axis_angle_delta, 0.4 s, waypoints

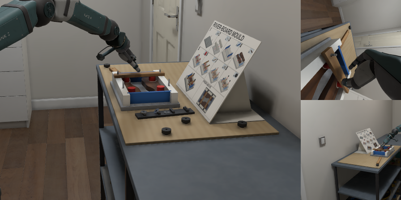R 712 -511 973, 5 -61 -79, 100 1 5, 21, tips 15 22 125, 15 72 126, 6 43 74. Base. Camera -881 -336 1405, 93 -14 -34, -14 -99 2

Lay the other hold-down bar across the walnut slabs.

position: 1.7 3.0 1.4; rotation: 0.66 -0.48 -0.59 28.9; gripper: 2.0; thumb: 0.0 0.0 0.0; index: 0.0 0.0 0.0; middle: 0.0 0.0 0.0
